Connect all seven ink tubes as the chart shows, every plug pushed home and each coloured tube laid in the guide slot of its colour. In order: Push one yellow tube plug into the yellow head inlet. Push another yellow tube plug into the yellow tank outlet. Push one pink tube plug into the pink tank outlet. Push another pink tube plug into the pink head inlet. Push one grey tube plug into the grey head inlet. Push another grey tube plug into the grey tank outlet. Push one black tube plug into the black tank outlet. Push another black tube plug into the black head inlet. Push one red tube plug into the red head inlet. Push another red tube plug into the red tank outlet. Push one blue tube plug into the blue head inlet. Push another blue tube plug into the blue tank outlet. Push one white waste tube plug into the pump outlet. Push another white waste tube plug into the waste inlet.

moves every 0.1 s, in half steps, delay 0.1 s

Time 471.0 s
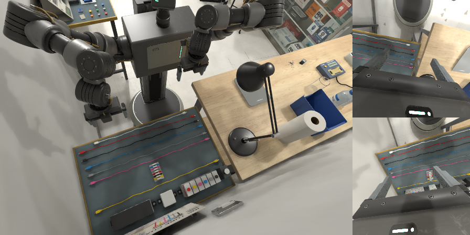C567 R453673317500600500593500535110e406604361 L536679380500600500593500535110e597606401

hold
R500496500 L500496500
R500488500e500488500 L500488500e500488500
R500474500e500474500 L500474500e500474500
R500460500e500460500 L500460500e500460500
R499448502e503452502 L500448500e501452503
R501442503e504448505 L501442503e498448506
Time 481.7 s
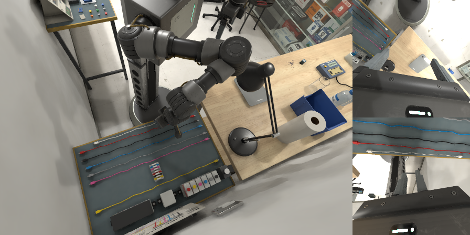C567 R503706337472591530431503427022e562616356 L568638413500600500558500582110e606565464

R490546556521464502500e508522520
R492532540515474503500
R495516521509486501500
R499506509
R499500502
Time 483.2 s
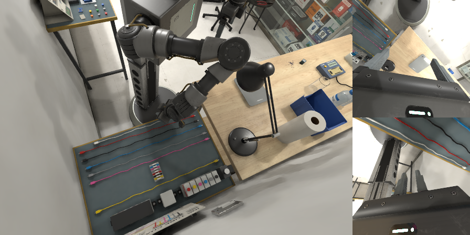C567 R501715348463586536450514415022e561613355 L568638413500600500558500582110e606565464

hold
B500500495
B500500487
B500500478
B500500470
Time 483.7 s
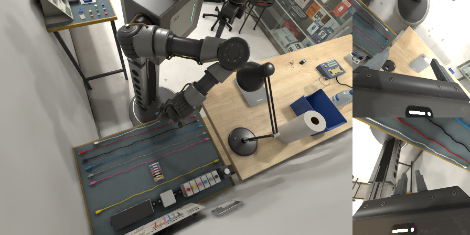C567 R500714348464586536449514415022e559613355 L568638412500600500559500581110e607565463

B500500462
B500500455
R497500501 L498500499 B500500448
R497500501500502500500 L498500499 B500500441
B500500436
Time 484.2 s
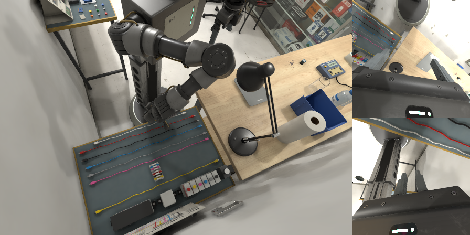C567 R483715349470586542435514425022e540613344 L561638401500600500572500570110e607565442

B500500430
B500500426
B500500421
B500500419
L497500501 B500500418
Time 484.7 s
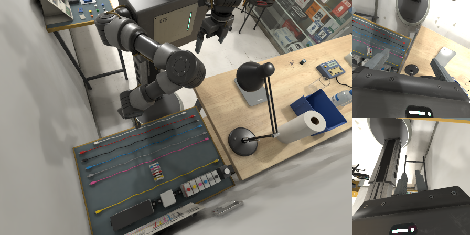C567 R457715356483586548417514446022e510613336 L546638385500600500588500548110e601565412

B500500415
B500500415
B500500415
B500500416
B500500417
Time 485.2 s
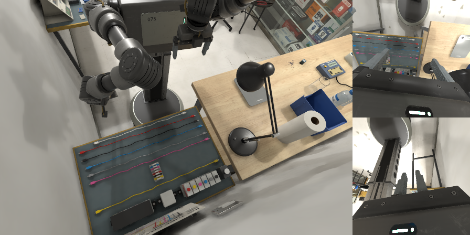C567 R433715371497586551405514471022e482613336 L526638374500600500598500522110e589565387

B500500421
B500500424
B500500428
B500500433
B500500439
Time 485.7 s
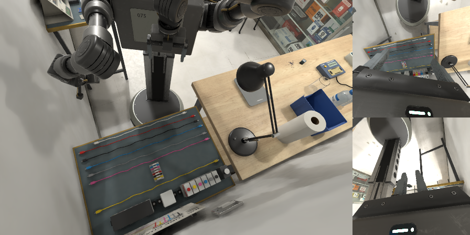C567 R413715393512586550401514499022e451613345 L504638369500600500600500493110e567565363

L502498501 B500500446
B500500452
B500500460
B500500468
L503500499 B500500476
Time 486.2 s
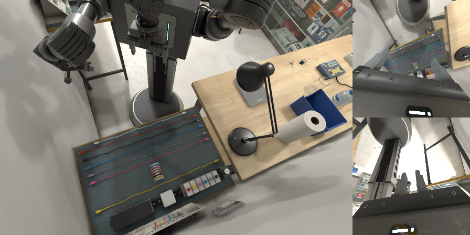C567 R404715410521586547403514518022e432613356 L488638370500600500597500474110e550565352

B500500484
R502498497500498500500 B500500492
L503500499 B506500498
B519500500
B533500501
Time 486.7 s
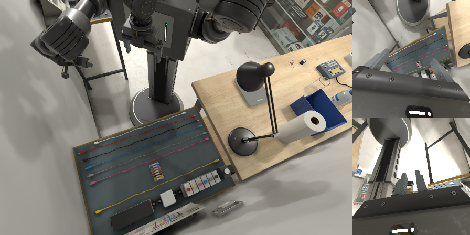C567 R402714414523586545404514522022e426613357 L484638370500600500595500469110e544565346

R497504491 B539500500
B534500500
B520500500
B507500505
B502500515
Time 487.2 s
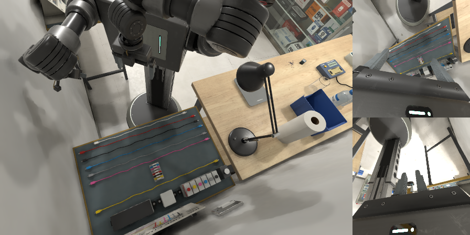C567 R396715396524585547404514522022e422613344 L478639350501600501595500469110e540565333

B503500528
B505500541
R499502487 L502504487 B508500553
B511501561
B513501569
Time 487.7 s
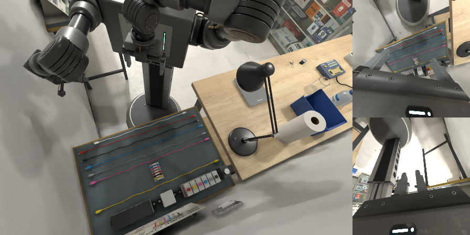C567 R402714384517586548401514509022e437613331 L490638351500600500598500482110e554565339

R503498502 B513501574
B512501577
B512501578
B512501575
B512501571
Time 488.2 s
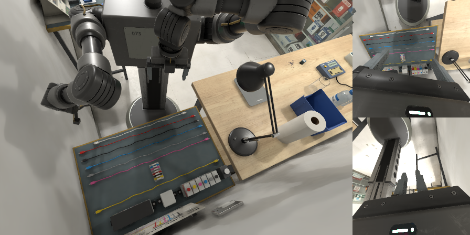C567 R416714357504586551402514484022e460613316 L509638347500600500600500507110e573565349

B511501563
B509501555
B507500544
B505500531
B503500519
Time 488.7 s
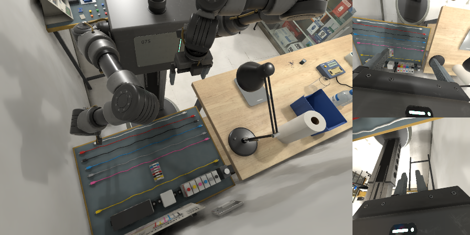C567 R434715336493586551408514463022e485613306 L527638347500600500596500529110e588565364

R496502499
L495500497
L496500499
R499498502
hold
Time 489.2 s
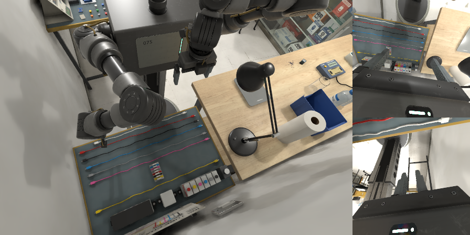C567 R436715334491586551409514460022e489613305 L528638347500600500595500532110e590565367

hold
hold
hold
hold
hold
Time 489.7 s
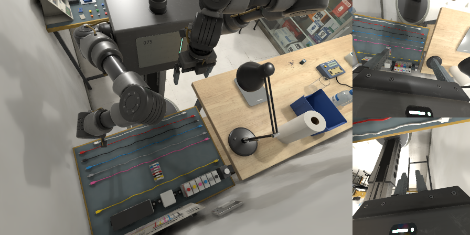C567 R436715334491586551409514460022e489613305 L529638347500600500595500532110e590565366

hold
R500500493497502501500 L502506497500490500460e501496506
R501498484494504498500 L504514491500476500460e502494508
R500498468487508498500 L509528484502454501460e505504496
R501498457481512496500 L512538479502436501460
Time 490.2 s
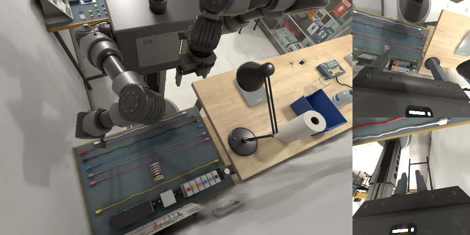C567 R436714331493588547408513462022e488611305 L529641346500600500589500546083e590564367

R502498443475516497500 L514550473503418502460
R504496435473518496500 L518558466502408504460
R504496430471518497500 L519562465502400504467
R503496429470516499500 L519562465501400503500
R504496430468516500500 L518560466501398503500
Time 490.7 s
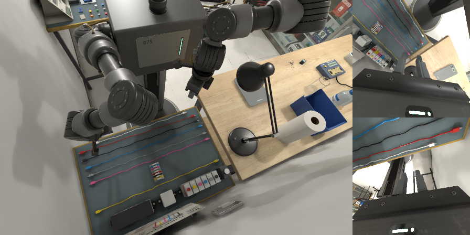C567 R437714316500596527404508473022e483605304 L533654338497600501533500594022e595575358

R503496432468516500500e489480502 L518560466501398503500e519546472
R503496432468516500500 L518560466499398504500e519544476
R503496429468516500500 L518562466498398503500e512526486
R502496433470516501500 L517562468497398505500e511526488
R501496438471516500500 L516564470494398505500e513532485
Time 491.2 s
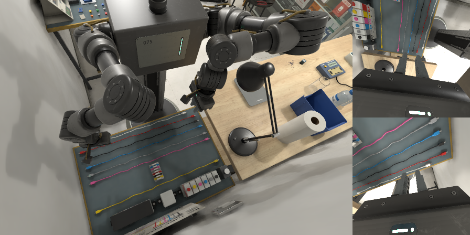C567 R438713300502600504401502484022e482602304 L537668331495600498458500591022e598583353

R500496444473514501500 L514566473492398509500e517546478
R499494448473514501500 L514568476486398510500e514548476
R497494454476514500500 L512570479482400509500e499544473
R496496461476516500500 L512572482478402507500e479540466
R494496462474516499500 L509574484476400503500e450534456
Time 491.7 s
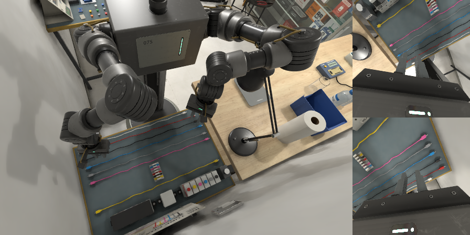C567 R437712288501598482400500496022e482602305 L541685325495598483404500529022e600593348

R493496464476514500500 L509572484476400500500e410512455
R493496461476514500500 L507574483475400495500e376508451
R493496461477514501500 L510570482477402491500e354502458
R494496467477514501500 L507566486481410489500e358518463
R496496471482510502500 L509554487484422489500e382530470
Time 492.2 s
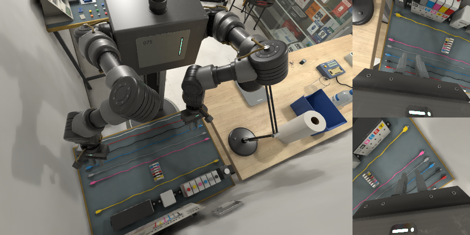C567 R436710278496592461400500510022e485605305 L543704320522592469417501443022e572598335

R499498480486508503500 L506542492487442491500e418538478
R500498486490506500500 L506528495492460494500
R502498494 L504514498495480497500
hold
hold
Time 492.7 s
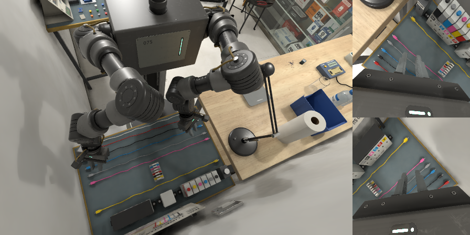C567 R436710275494589455401500514022e487608306 L544710319536589472439499421022e560605332

hold
R500508490499508502540 L509508494503492499540
R500518478502516501540 L517518485502482501540
R504534462502530501540e540542515 L533534474502468501540
R505546447502544501527e526534511 L544546464502456501540
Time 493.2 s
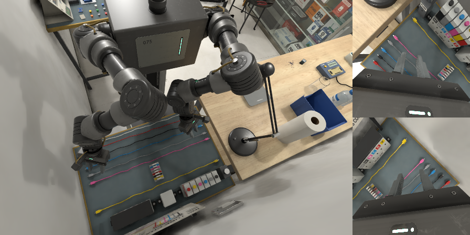C567 R435713271489589457403500524057e492612307 L547713316538589476447500415042e562608331

R505554436500552500500e518532505 L551554457502448501535
R504556430500558500500e509540497 L553558454499442502500
R504558430500560500500e504550491 L554558452499442502500
R504560430500560500500e491552482 L554560452500442500500
R504560430500558500500 L556560454499442502500
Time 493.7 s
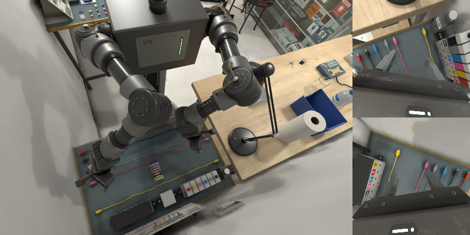C567 R436727255472590467424500565069e493622306 L560727306544590497491501400077e567623328

R504560430500558500500 L556560454499442502500
R504558435500556500500 L554558457499444502500
R503554439501552498500 L548552458499448502500
R501540452499540497500e457556471 L537540467499460502500
R501526467498526499500e474548482 L526526476499472502500
